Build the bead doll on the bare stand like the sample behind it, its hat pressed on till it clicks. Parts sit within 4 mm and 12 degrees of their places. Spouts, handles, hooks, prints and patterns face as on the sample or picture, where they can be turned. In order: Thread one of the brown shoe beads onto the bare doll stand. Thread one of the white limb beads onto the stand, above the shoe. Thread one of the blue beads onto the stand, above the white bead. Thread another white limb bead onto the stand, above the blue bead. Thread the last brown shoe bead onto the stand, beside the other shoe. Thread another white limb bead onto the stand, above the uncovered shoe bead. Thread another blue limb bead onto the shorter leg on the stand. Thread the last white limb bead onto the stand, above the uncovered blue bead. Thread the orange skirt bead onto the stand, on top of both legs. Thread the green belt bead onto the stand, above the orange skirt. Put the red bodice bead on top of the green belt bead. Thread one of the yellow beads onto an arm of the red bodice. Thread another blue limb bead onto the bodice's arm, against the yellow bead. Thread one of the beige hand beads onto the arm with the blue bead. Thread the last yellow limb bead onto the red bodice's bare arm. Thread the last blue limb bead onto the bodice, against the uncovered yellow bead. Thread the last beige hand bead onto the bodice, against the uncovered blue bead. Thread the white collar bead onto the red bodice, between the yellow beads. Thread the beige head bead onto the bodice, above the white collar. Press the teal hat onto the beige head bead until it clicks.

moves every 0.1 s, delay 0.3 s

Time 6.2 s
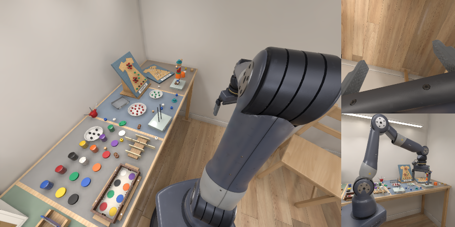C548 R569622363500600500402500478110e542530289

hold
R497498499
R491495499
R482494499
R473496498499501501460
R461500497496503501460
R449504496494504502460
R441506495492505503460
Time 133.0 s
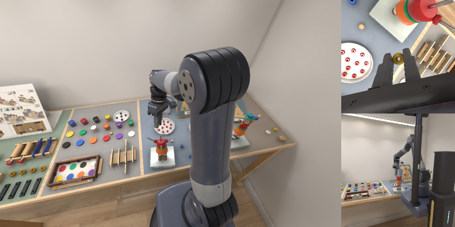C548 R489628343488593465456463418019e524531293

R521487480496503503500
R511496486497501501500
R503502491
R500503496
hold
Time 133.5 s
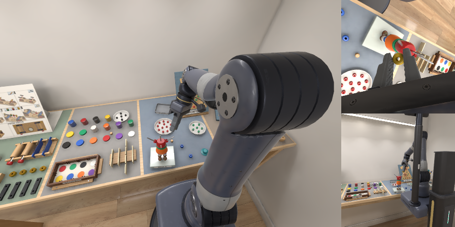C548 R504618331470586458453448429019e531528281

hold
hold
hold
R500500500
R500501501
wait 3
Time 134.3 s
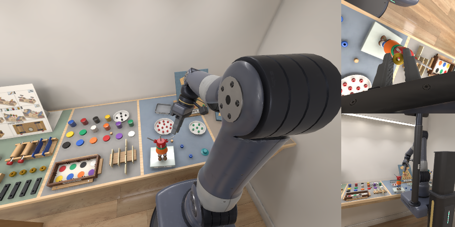C548 R505619329470585457453447429019e531528281

R503502495500501500500
R506505490501502500500
R506505490501502501500
R503504494
R500503497
R498503499
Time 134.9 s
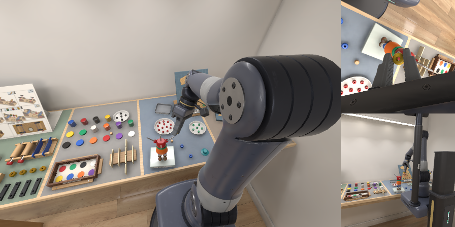C548 R506621327469585458451448430019e532527278

R496505500
R494506500
R493507499
R492508499
R490510500
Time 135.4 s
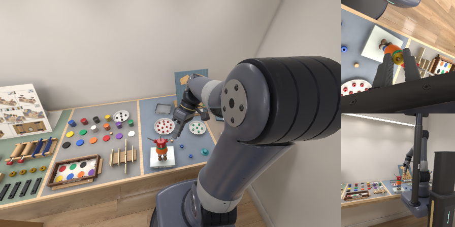C548 R505623326469585458452448430019e532527279

R489511500500499500500
R490510500
R493507499500500500510
R497503499500500500506
hold
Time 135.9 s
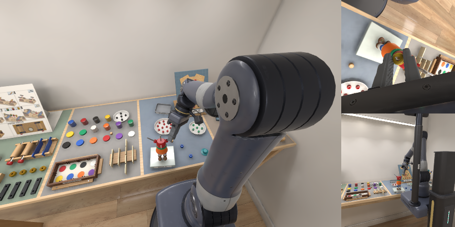C548 R500629325469585457452448430019e530528283

hold
R501500500
hold
hold
hold
R504494501
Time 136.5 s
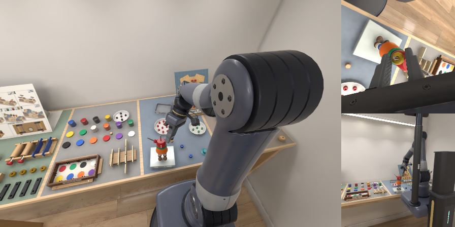C548 R498630325470585457452448429025e530528284

R508488503
R512480505500501499500
R516476508498503496511
R521481516496507490500
R524494524494511483500
R523520525493514479500
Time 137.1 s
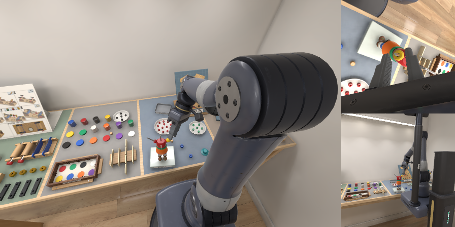C548 R503622328471586457449448431027e531528281

R520544522493515477500
R515557515494515477500
R511562509495515476500
R507559504497514477500
R505555501499513478500
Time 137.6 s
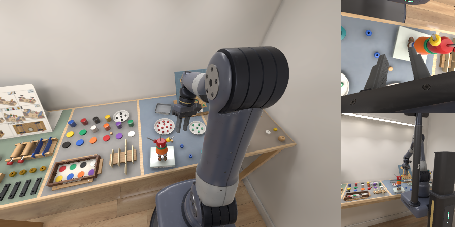C548 R514636340493587452418468453036e528533301

R504544500500510483500
R503535500500507489500
R501525500500504494500
R500517499
R501508499
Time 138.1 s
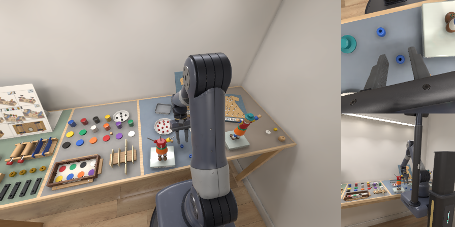C548 R517664341513585449404499473036e521546321

hold
hold
R500499500
R500500500
R500505499
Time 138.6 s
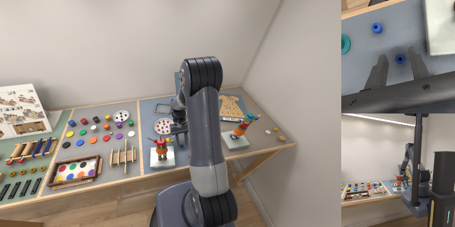C548 R517669341514584448403501474036e520548324

R500509499500501500496
R501511500
R501510500
R501506499
R500502499
hold
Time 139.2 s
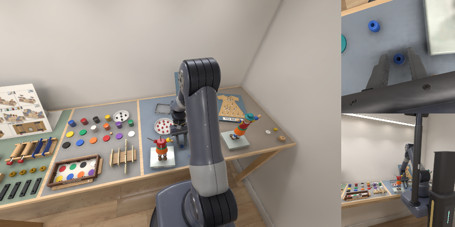C548 R517673341514584448403501475032e519551327

R500499500501499500479
hold
R501499499500500500500
R501500499
hold
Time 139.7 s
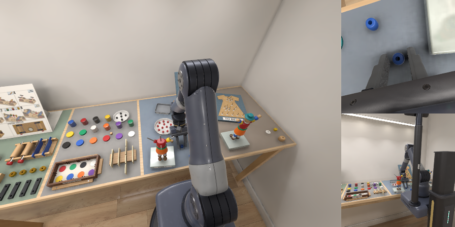C548 R516674341514585449403501475024e519551327

hold
R500493500
R500485500500500501500
R500476499500498505500
R499468498500496509500
R497457498500494516500
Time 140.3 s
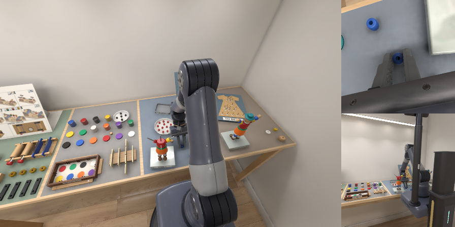C548 R516672341514585449403501475019e520549326

R496449498500491522500
R495443497501490526500
R493441495501490527500
R490442491502489526500
R488447487503490525500
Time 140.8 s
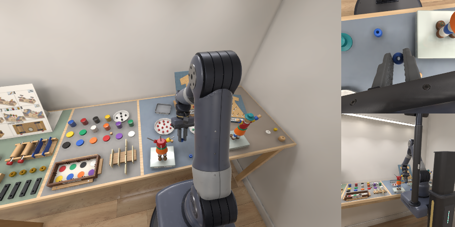C548 R515650340496586449410474464019e528537309

R486458482504492521500
R485472480503494515500
R486484484501497509500
R490492489500499504500
R495497495
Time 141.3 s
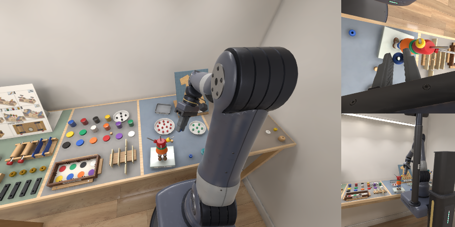C548 R509622334467580450437442448019e532529289

hold
hold
hold
R502503495
R504505490
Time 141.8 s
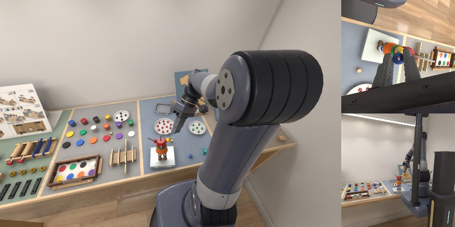C548 R505619330464579450441439447019e532529286

R504505490
R503504494500499500500
R501503497
R498503499
R496504499
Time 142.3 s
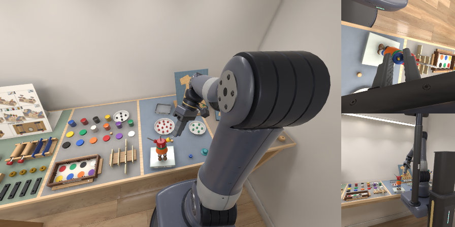C548 R506621326464579450442439446019e532528285

R495506499
R493507499
R492507500
R493507500
R495506500500499500510
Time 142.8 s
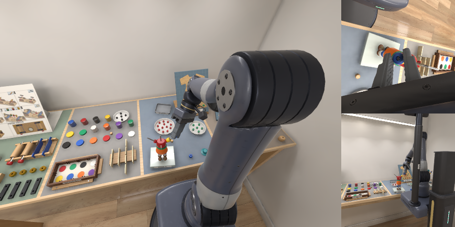C548 R504624326464579450442439446019e531529286

R497503500500499500506
hold
hold
hold
hold
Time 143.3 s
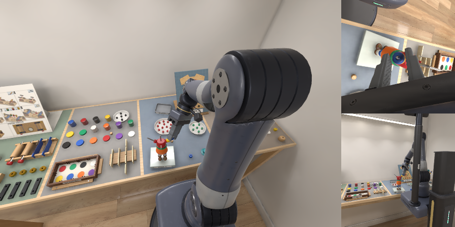C548 R501627326465579449442439446025e531529288

R504495501
R508490504
R510487510500501499500
R509487517500501497507
R502496529499501490500
R494510538499502483500
R491529537499503479500
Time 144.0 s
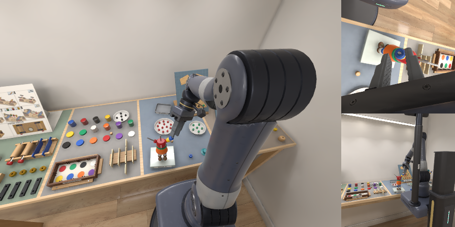C548 R505622330466579450441440446025e531529289

R493545529500504477500
R497555519500504476500
R501557511501504476500
R503555506502504477500
R503550503502504479500
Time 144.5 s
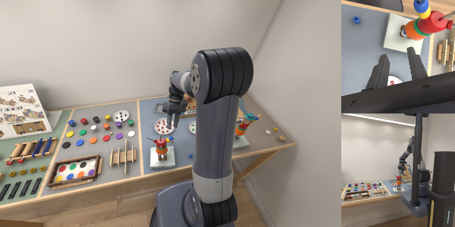C548 R501640347497586450419468451032e522538310

R502539501502503485500
R502530500502501490500
R502522500502500495500
R501515500
R501507499500500500500
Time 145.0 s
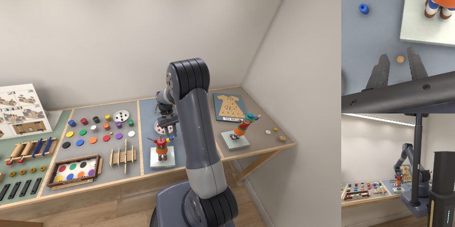C548 R502665349523585452411499455032e510551325

hold
hold
hold
hold
hold
hold
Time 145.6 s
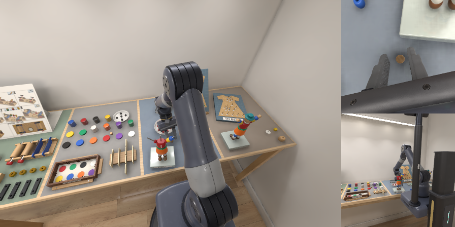C548 R502669349525585453411501455032e509554327

R501499499
hold
hold
R500504500
R500509500500500500496
R500511500
R501509499
R501506499
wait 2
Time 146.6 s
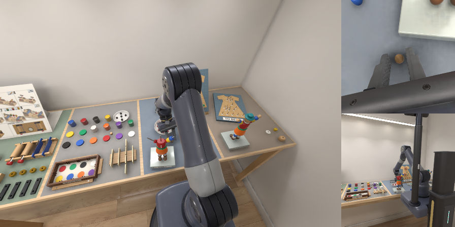C548 R502673349525585453411501455028e508556329

R501499499501500500480
hold
hold
hold
hold
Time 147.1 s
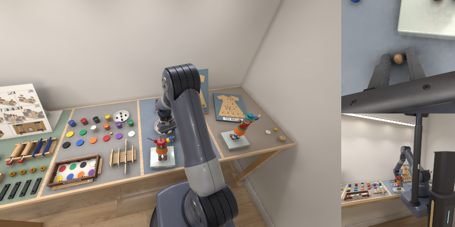C548 R502674349525585453411501455021e508556329

hold
R500493500
R500487500
R500480499500500503500
R500474499499498506500
R500464498499496511500
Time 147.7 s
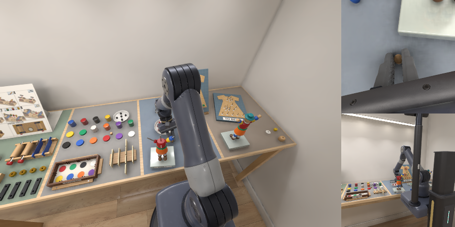C548 R502672349525585453411501455015e509554327

R499456497500494517500
R499449495501492522500
R498444493502491524500
R500443488502491524500
R502445483503490524500
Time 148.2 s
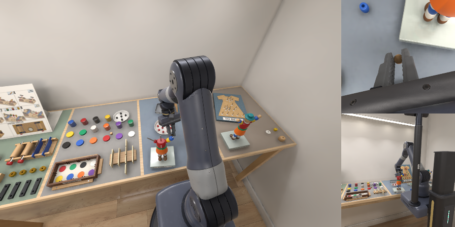C548 R502653348510588454416482449015e518541314

R505455475504491523500
R507467470504492520500
R508477471503494514500
R507485474502496510500
R503492481
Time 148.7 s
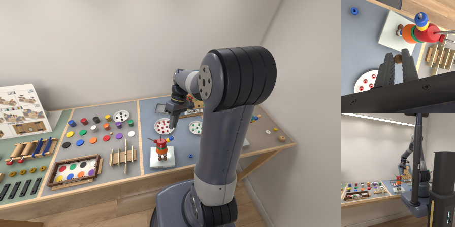C548 R503626339477588458441453434015e530529290

R501497488500499502500
R500500494
hold
hold
hold
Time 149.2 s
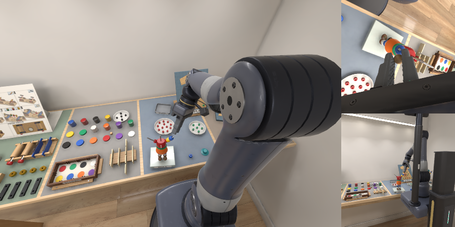C548 R505620329468585458452448430015e532527279

hold
R501500499
R502501498
R503502496
R503502496
R503503496
R503503496
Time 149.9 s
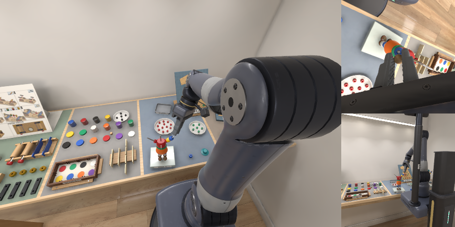C548 R505620328468585458452448430015e532527279

R501503496
R499503498
R497504499
R497504499
R497503500
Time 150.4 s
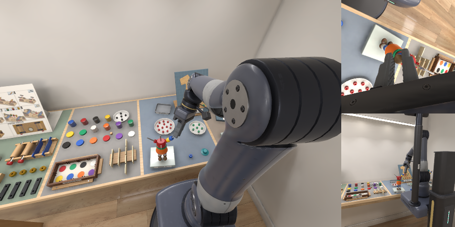C548 R506622326468585458452448430015e532527278

R497503500
R497503500
hold
R500500500500501500500
hold
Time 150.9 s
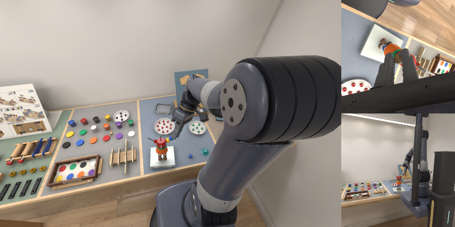C548 R504624326468585458452448430015e532527279

hold
R501500500500500500510
R501500500500500500506
hold
hold
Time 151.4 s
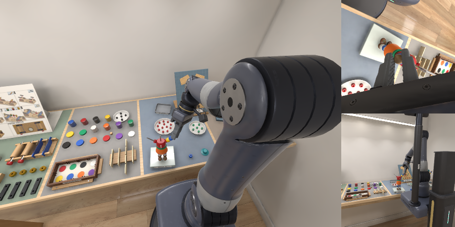C548 R504624326468585458451448430015e532527279

hold
hold
R503494501
R508489503
R515487507
R522488513501499500515
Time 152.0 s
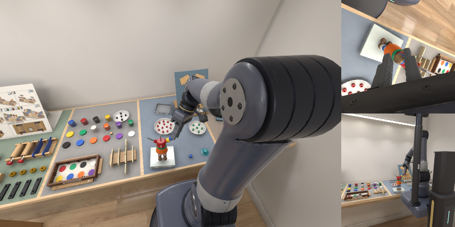C548 R505623326468585458451448430021e532527279

R533492523502497499500
R542498531504496498500
R548503536506494497500
R550506538508491496500
R551509540509490495500
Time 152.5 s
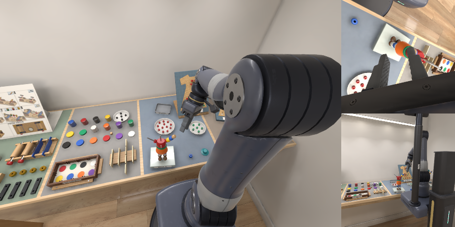C548 R519618337470587461453451427036e534528284

R551510539509489494500
R553509537509489494500
R554509534509489494500
R557510532508489493500
R557510528508489493500
